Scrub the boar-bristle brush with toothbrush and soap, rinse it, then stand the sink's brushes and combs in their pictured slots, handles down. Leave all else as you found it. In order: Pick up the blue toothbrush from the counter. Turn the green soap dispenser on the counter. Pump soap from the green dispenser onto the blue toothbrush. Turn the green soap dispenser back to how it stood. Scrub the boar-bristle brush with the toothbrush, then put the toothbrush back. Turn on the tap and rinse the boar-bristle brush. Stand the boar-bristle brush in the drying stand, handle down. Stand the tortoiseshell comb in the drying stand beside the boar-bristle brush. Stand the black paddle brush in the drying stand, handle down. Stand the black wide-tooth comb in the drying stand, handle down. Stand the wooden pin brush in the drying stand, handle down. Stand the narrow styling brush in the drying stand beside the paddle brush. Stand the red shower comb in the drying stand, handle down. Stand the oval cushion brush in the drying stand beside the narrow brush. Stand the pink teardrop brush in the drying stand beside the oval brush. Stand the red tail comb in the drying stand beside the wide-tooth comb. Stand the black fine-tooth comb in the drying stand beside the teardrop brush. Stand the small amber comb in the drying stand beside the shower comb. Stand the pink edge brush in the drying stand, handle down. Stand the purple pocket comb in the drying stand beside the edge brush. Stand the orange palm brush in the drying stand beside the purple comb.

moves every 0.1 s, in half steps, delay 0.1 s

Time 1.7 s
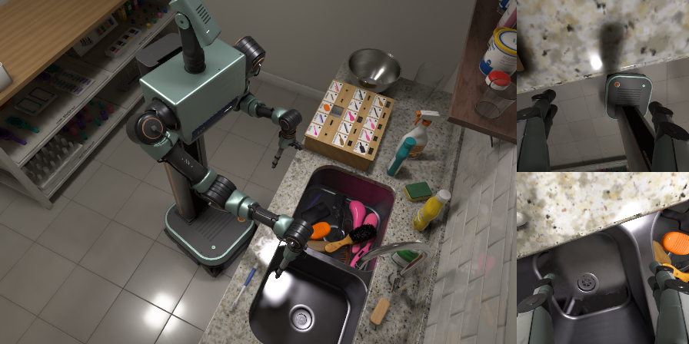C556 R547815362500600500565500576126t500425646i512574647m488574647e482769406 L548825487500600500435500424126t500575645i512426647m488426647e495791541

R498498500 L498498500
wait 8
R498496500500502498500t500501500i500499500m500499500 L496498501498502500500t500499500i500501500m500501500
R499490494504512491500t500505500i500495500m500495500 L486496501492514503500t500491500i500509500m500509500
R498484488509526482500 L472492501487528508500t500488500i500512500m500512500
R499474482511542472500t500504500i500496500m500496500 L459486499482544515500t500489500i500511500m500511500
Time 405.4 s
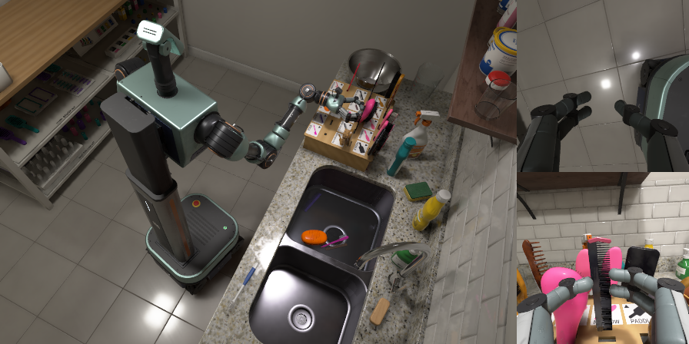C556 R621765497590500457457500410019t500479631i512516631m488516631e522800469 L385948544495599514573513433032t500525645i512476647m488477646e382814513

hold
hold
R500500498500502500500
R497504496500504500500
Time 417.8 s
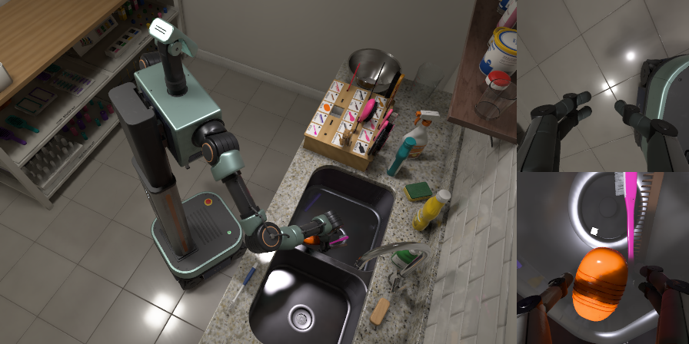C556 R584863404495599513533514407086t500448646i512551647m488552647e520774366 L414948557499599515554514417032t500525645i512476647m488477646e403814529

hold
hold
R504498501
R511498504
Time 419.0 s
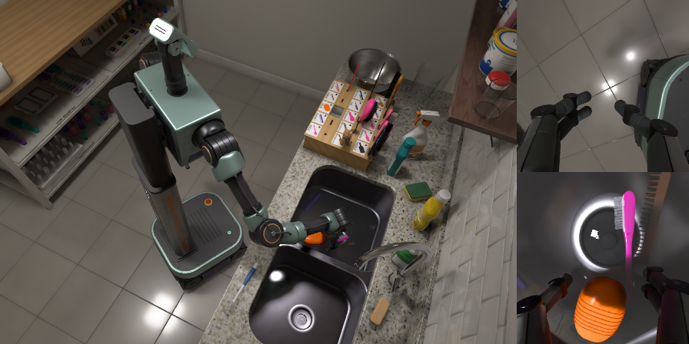C556 R593864407495599513533514407086t500448646i512551647m488552647e523783375 L414948557499599515554513417032t500525645i512476647m488477646e403814529

R520498509
R511498506
R505498503
hold
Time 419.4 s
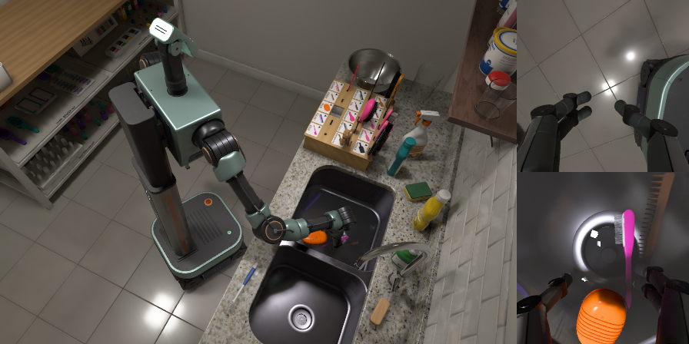C556 R597864408495599513533514407086t500448646i512551647m488552647e526786380 L414948557499599515554513417032t500525645i512476647m488477646e403814529

hold
hold
R498482498i500499500
R500468498t500507500i500496500m500496500
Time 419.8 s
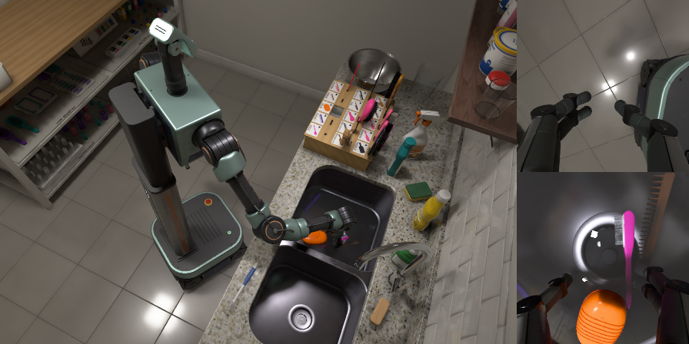C556 R597863409495599513533514407086t500448646i512551647m488552647e526786380 L414948557499599515554513417032t500525645i512476647m488477646e403814529

R518458499497504496500t500512493i500488494m500489495
R536462499495510495500t500511492i500488493m500488494
R551470501491512494500t500506493i500487486m500487487
R551484501489512494500t500507492i500488489m500488488
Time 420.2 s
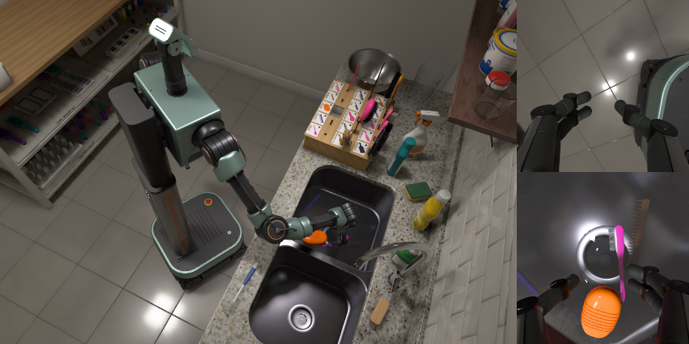C556 R601857408497599511530511405064t500459641i512541642m488541643e528783379 L414948557499599515554514417032t500525645i512476647m488477646e403814529

R533494502t500510491i500489492m500489491
R510496500498504498500i500497497m500497496
R498498500t500505496i500498499m500498499
Rt500503499i500498500m500498500
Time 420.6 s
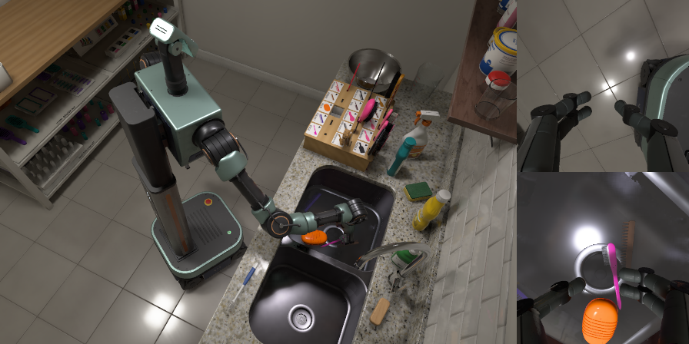C556 R608855408500600506525506403041t500470630i512528631m488529631e532785385 L414948558499599515554513417032t500525645i512476647m488477646e403814529

R498498500t500497505i500497499m500497499
Rt500497502i500498500m500498500 B502496500
Rt500502499 B507486500
B512476501
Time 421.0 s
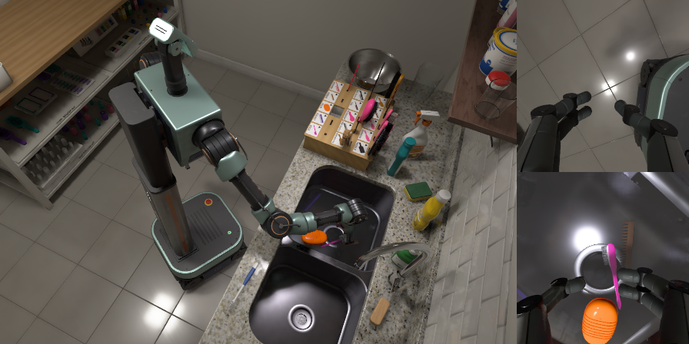C556 R609855408500600506525506403040t500469632i512526631m488527631e532785385 L415948557499599515554513417032t500525645i512476647m488477646e403814529

B513474501
B509482500
hold
hold
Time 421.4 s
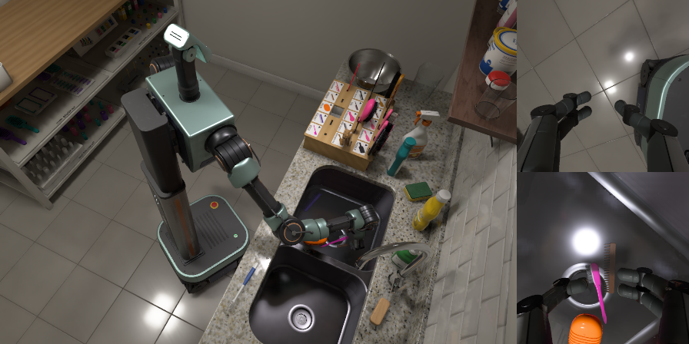C556 R619857402499600507525507403036t500473630i512526631m488526631e541785380 L424948552498599516554514417032t500525645i512476647m488477646e412814524

hold
hold
hold
hold
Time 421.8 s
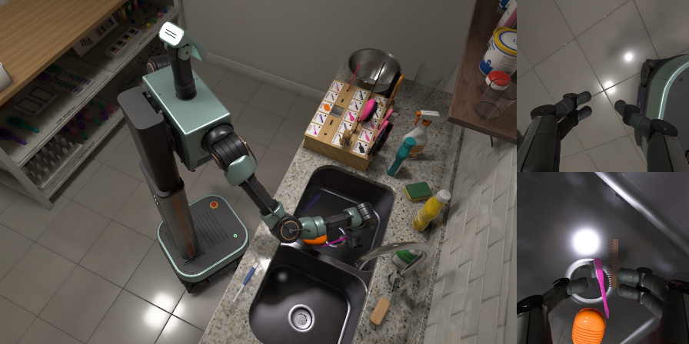C556 R617855403500600506525506403036t500473630i512526631m488526631e541785380 L422948553499599515554513417032t500525645i512476647m488477646e412814524

hold
hold
hold
hold
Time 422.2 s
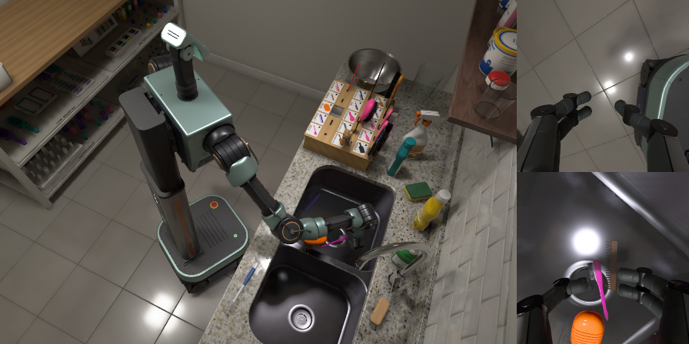C556 R617855403500600506525506403036t500473630i512526631m488526631e541785380 L423948552499599515554513417032t500525645i512476647m488477646e412814524

R512502498496504501500
R526504495494508499500
R534504496492510499500
R530504497492510499500
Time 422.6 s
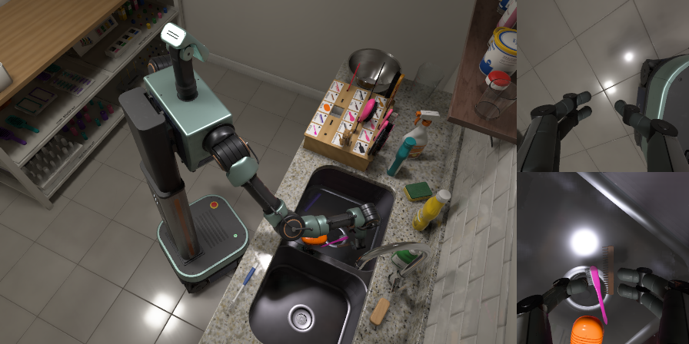C556 R621856402500600504522503402036t500473630i512526631m488526631e543786384 L423948552499599515554514417032t500525645i512476647m488477646e412814524

R516502499
hold
R498498498498500500500
hold
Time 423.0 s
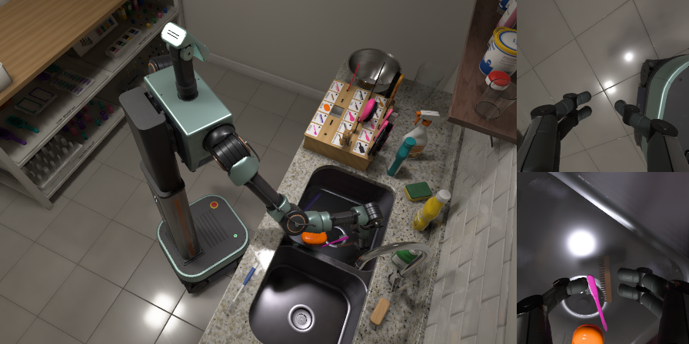C556 R624857402500600501518501402036t500473630i512526631m488526631e546786389 L423948552499599515554513417032t500525645i512476647m488477646e412814524

hold
hold
R498514500500498498500
R498532500500496498500
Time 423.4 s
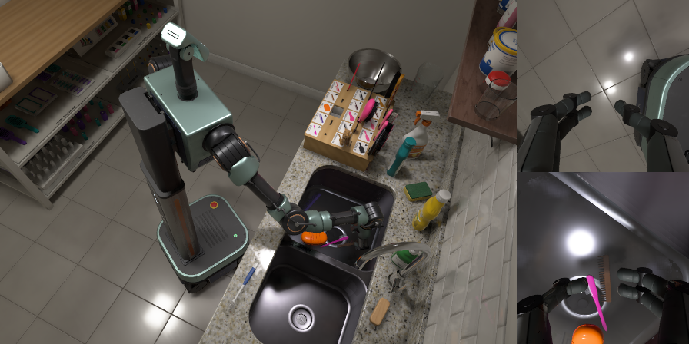C556 R624857402500600500518500402036t500473630i512526631m488526631e546787390 L423948552499599515554513417032t500525645i512476647m488477646e412814524

R498546500500496500500
R500546500500496500500
R498538500
R498522498500498498500
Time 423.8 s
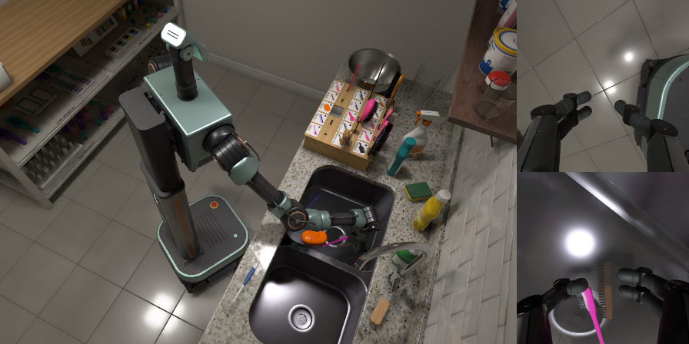C556 R624866402500600500521500402036t500473630i512526631m488526631e547788395 L423948552499599515554513417032t500525645i512476647m488477646e412814524

hold
hold
hold
R498498500
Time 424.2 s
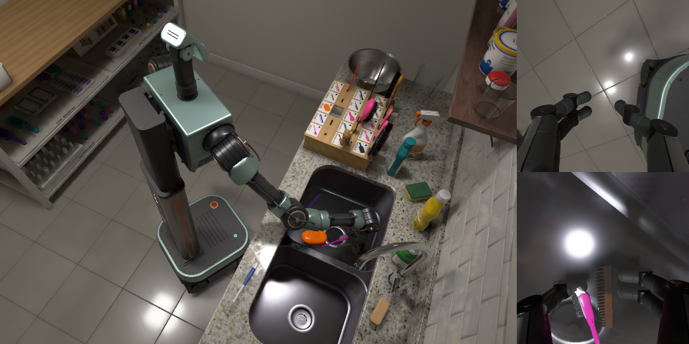C556 R624868402500600500521500402036t500473630i512526631m488526631e547789396 L423948552499599515554513417032t500525645i512476647m488477646e412814524

R498500500
R498502500t500503500i500495500m500495500
Rt500504500
Rt500504500i500495500m500495500
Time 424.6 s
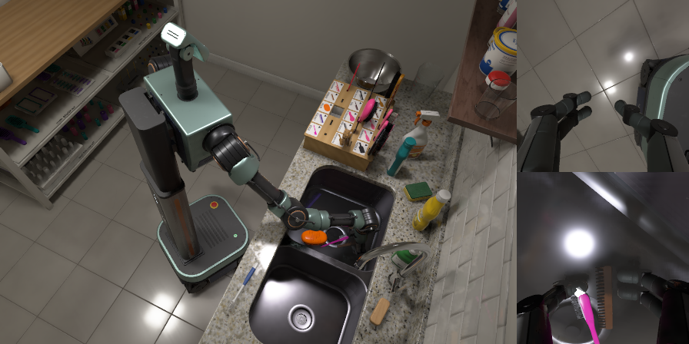C556 R624869402500600500521500402032t500474630i512524631m488524631e548789396 L423948552499599515554513417032t500525645i512476647m488477646e412814524

Rt500503500i500495500m500495500
Rt500503500i500495500m500495500
Rt500503500i500495500m500495500
Rt500504500i500495500m500495500
